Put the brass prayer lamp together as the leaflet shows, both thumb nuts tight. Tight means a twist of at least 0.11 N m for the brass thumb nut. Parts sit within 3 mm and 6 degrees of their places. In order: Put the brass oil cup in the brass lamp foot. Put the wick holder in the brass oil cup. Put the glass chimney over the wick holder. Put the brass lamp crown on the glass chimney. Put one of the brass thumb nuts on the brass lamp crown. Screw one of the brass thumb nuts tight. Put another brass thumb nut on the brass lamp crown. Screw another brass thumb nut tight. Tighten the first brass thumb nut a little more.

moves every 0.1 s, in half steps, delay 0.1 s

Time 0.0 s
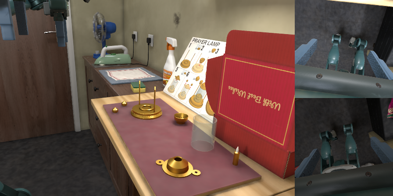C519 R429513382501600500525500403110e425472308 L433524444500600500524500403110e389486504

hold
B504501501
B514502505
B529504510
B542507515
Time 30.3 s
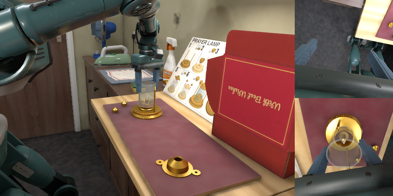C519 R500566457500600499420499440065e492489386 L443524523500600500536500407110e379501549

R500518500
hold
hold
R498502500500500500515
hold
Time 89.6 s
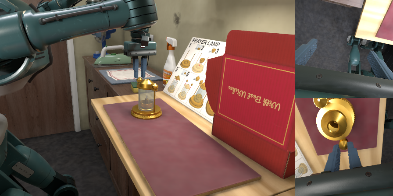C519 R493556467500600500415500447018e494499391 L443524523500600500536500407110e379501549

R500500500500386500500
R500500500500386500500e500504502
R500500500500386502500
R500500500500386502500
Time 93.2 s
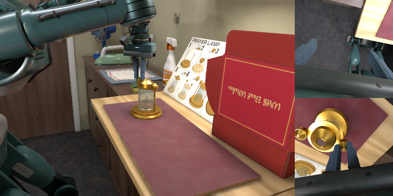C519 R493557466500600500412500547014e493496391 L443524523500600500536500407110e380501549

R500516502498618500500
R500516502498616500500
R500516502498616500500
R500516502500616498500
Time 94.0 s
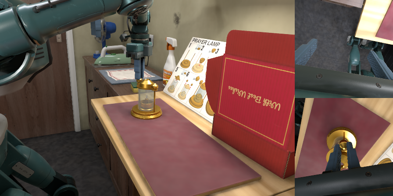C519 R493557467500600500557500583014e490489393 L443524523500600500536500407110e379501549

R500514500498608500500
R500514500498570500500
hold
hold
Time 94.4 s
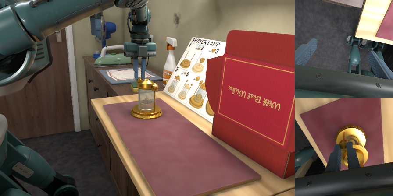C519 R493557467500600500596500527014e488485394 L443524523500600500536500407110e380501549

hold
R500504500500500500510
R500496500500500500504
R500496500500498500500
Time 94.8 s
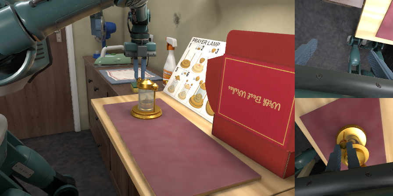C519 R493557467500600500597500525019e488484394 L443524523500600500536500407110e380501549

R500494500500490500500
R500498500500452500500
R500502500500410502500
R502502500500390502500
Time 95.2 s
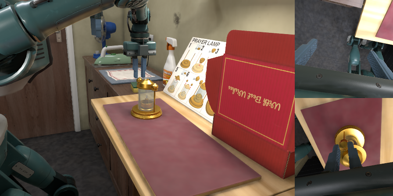C519 R493556467500600500589500547018e488485394 L443524523500600500536500407110e380501549

R500500500502386500500
R500500500502384500500
R500502500500384500500
R500502500500384500500
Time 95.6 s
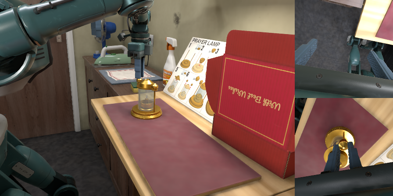C519 R493556467500600500525500597018e490490392 L443524523500600500536500407110e380501549

R500500500500386500500
R500500500500386502500
R500500500500384502500
R500500500502384500500e504508499
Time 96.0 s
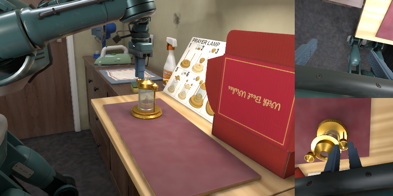C519 R493556467500600500446500584018e492494392 L443524523500600500536500407110e380501549

R500500500502384500500
R500500500500386500500
R500502500500384502500
R498502500500386502500
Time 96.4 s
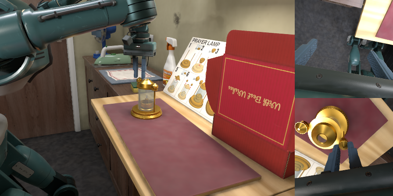C519 R493556467500600500401500516018e493496392 L443524523500600500536500407110e379501549

R500500500502384500500
R500500500502384500500
R500500500500386500500
R500500500500386502500
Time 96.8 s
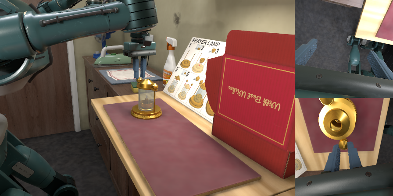C519 R493556467500600500422500438018e494500391 L443524523500600500536500407110e379501549

R500502500500384502500
R500502500500384500500
R500500500500384500500
R500500500500386500500
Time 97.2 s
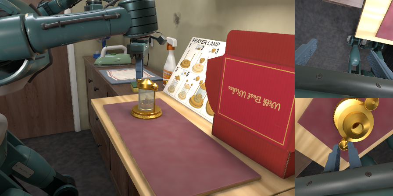C519 R493556467500600500493500400018e494503391 L443524523500600500536500407110e379501549

R500500500500384502500
R500500500500386502500e500502500
R500500500502386500500
R500502500502384500500
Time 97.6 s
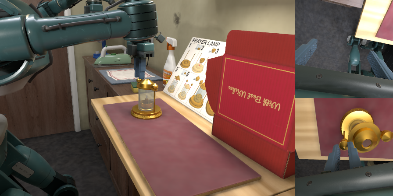C519 R493556467500600500569500428018e495504392 L443524523500600500536500407110e379501549

R500506500500392500500
R500506500500432500500
R500502500500474500500
hold
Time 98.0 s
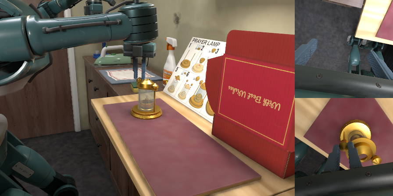C519 R493557467500600500598500481018e495506391 L443524523500600500536500407110e380501549

hold
R498508500500502500493
R498514500500512500500
R498516500498550500500
R498516500498590502500
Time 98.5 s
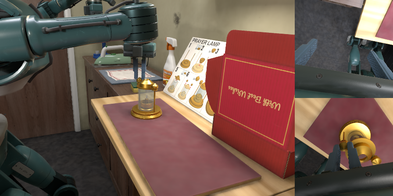C519 R493557467501600501598499479016e495506391 L443524523500600500536500407110e380501549

R498516500498610502500
R498516500498616500500
R498516500498616500500
R498516500500616500500e500494498
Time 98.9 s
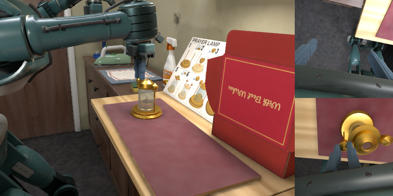C519 R493557467501600500559499420015e495505392 L443524523500600500536500407110e379501549

R498516500500618502500e500492498
R496516501500618502500
R496516501500616500500
R496516503498616500500
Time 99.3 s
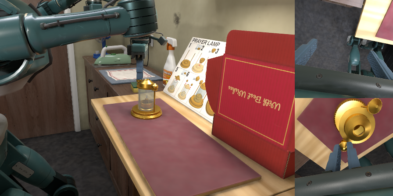C519 R493557466500600500480500402015e494502391 L443524523500600500536500407110e379501549

R496516503498616502500
R498516502500616502500
R498516502500616500500
R498516502500616500500
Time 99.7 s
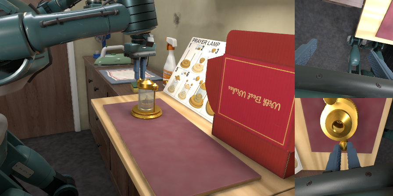C519 R493557466500600500414500448015e494501391 L443524523500600500536500407110e379501549

R498516502500616500500
R499516504500618500500
R499516504500616500500e495486507
R499516504500616500500
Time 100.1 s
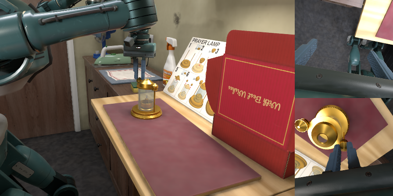C519 R493557466500600500404500529015e494499391 L443524523500600500536500407110e379501549

R500516502500618500500
R500516502498616500500
R500516502498616500500
R500516502498616500500
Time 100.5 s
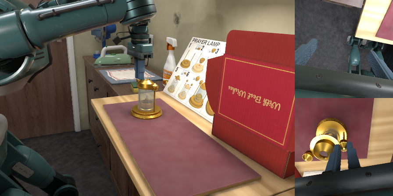C519 R493557466500600500457500590015e492495392 L443524523500600500536500407110e379501549

R500516502500618500500
R500514502500616500500
R500514502498616500500
R500514502498618500500
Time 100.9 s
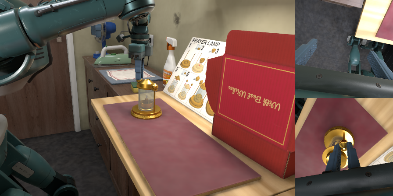C519 R493557467500600501537499593015e491492392 L443524523500600500536500407110e379501549

R500514500498618500500
R500514500500610500500
R500514500498570500500
R500514500498528500500
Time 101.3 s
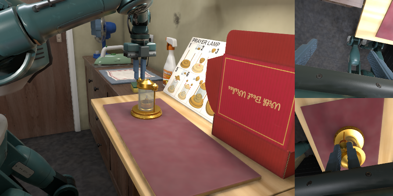C519 R493557467500600500593500536014e490488393 L443524523500600500536500407110e380501549

hold
hold
R500504500500500500510
R500496500500500500503
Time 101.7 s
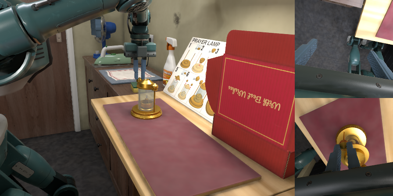C519 R493557467500600500597500524014e489488393 L443524523500600500536500407110e380501549

R500496500500496502500
R500496500500486500500
R500500500500448500500
R500500500500408500500
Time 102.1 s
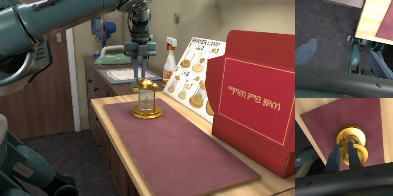C519 R493556467500600500595500532017e489487393 L443524523500600500536500407110e380501549

R500500500500390502500
R500500500500386500500e506514497
R500502500502384500500
R500500500502384500500
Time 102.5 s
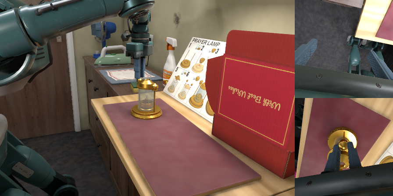C519 R493556467500600500544500590017e491491392 L443524523500600500536500407110e380501549

R500500500500386502500
R500502500500384502500
R500502500500384500500
R500500500502386500500
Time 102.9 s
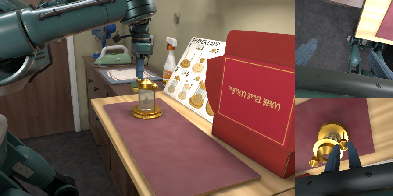C519 R493556467500600500462500593017e492495392 L443524523500600500536500407110e380501549

R500500500500386500500
R500500500500384500500
R500502500500384500500
R500500500500384502500
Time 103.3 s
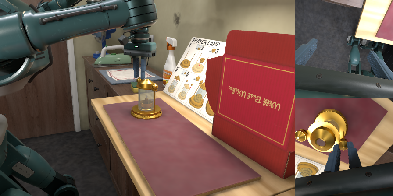C519 R493556467500600500406501534017e493498392 L443524523500600500536500407110e380501549

R500500500500384502500e502506500
R500500500502386502500
R500500500502384502500
R500502500500384500500
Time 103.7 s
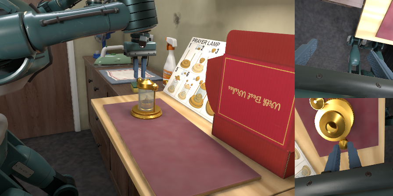C519 R493556467500600500411500454017e494500391 L443524523500600500536500407110e379501549

R500500500500384500500
R498500500500386500500
R500500500500384502500
R500502500500384502500
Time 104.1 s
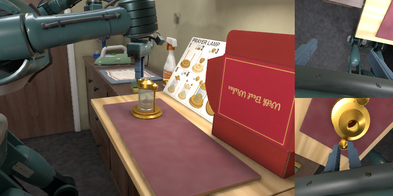C519 R493556467500600500475500403017e494503391 L443524523500600500536500407110e379501549

R500500500502384502500
R500500500502384500500
R500500500500386500500
R500502500500384500500
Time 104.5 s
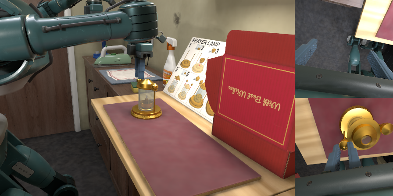C519 R493556467500600500555500417017e495505391 L443524523500600500536500407110e379501549

R500504500500386500500
R500504500500394500500
R500504500500430500500
R500502500
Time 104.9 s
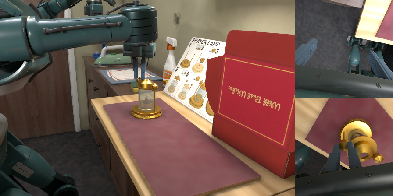C519 R493557467500600500598500479017e495507392 L443524523500600500536500407110e379501549

hold
hold
R500508500500504500493
R498514500500514500500
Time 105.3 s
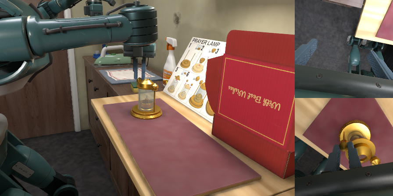C519 R493557467500600500599500484018e495507392 L443524523500600500536500407110e379501549

R498516500500552502500
R498518500498590502500e500500498
R498518500498610502500e498494502
R498518500498616500500e498496502
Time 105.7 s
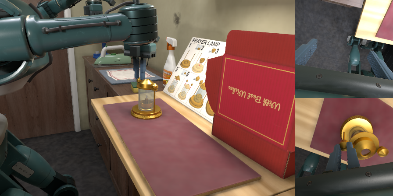C519 R493557467500600500582500443014e495506391 L443524523500600500536500407110e379501549

R498518500498618500500
R498518500500618500500
R498516500500616500500
R498516500500616502500
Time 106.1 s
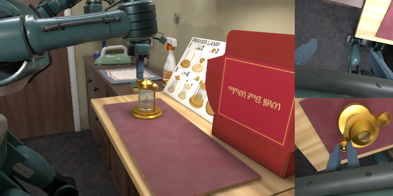C519 R493557467501600500513500401014e494504391 L443524523500600500536500407110e380501549

R496516503498616502500
R496516503498618502500
R496516503500618500500
R498516502500616500500
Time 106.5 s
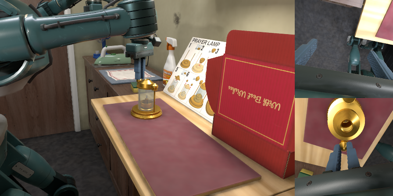C519 R493557466500600500435500424014e494503392 L443524523500600500536500407110e380501549

R498516502500616500500
R498516502500616500500
R498516502500616500500e498490502
R498516502500616500500
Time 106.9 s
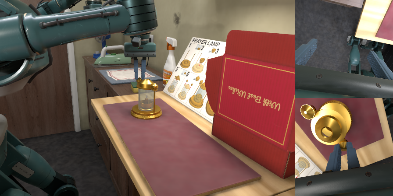C519 R493557466501600500400501497014e494501391 L443524523500600500536500407110e380501549

R498516502500618500500
R498516502500618500500
R500516502498616500500
R500516502498616500500
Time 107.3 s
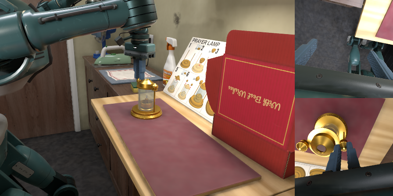C519 R493557466501600500431500572014e494498391 L443524523500600500536500407110e379501549

R500516502500616500500
R500516502500618500500
R500516502500618500500
R500516502498616500500e493484505
